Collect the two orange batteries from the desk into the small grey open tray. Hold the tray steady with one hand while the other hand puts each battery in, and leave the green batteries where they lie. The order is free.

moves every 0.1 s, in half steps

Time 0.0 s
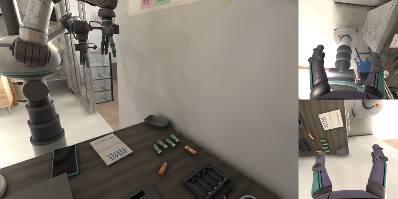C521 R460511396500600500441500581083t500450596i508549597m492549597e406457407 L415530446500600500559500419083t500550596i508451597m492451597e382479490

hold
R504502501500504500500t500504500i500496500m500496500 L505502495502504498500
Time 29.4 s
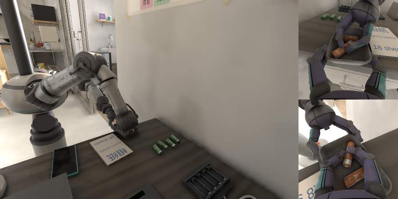C521 R473589396482560578597495525007t500491596i508505595m492512597e449520377 L468590398567532433429500429067t500539597i508460597m492463597e403559465

Rt500499500i500502500m500501500
Rt500499500i500502500m500501500
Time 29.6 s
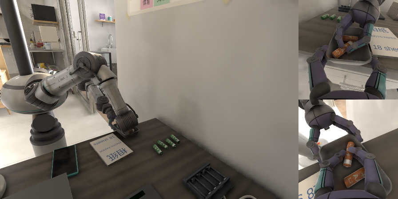C521 R473589396482560578597495525008t500490596i508506595m492513597e449520377 L468590398567532433429500429067t500539597i508460597m492463597e403559465

R500500500t500497500i500504500m500503500
Rt500494500i500507501m500505500
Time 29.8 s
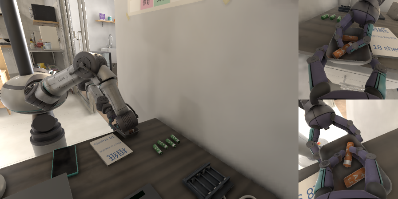C521 R473589396482560578597495525011t500489596i508508595m492514597e449520377 L468590398567532433429500429067t500539597i508460597m492463597e403559465

Ri500507502m500503500
Ri500506501m500501499
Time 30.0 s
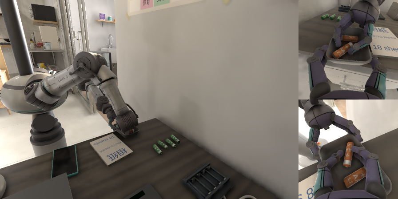C521 R473589396482560578597495525018t500485596i508512596m492516597e449520377 L468590398567532433429500429067t500539597i508460597m492463597e403559465

hold
hold
hold
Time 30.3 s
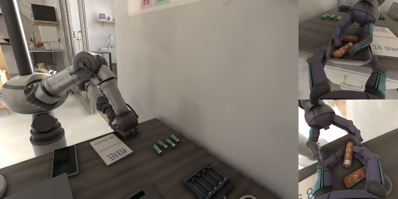C521 R473590396482560578597495525020t500484596i508514596m492516597e449520377 L468590398567532433429500429067t500539597i508460597m492463597e403559465

R498490500
R500478500498502500500
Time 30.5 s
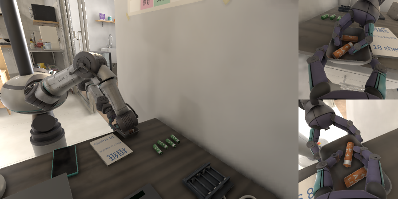C521 R473589396482560578597495525020t500484596i508515596m492516596e449519377 L468590398567532433429500429067t500539597i508460597m492463597e403559465

R503468495498510500500
R506464491496520499500
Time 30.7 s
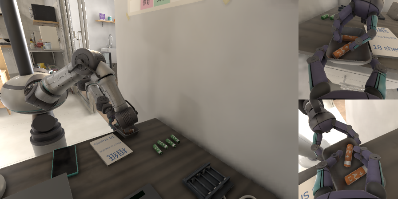C521 R473586395485561578597496522020t500484596i508515596m492516596e447517378 L468590398567532433429500429067t500539597i508460597m492463597e403559465

R509472484492536500500
R514484479488550502500
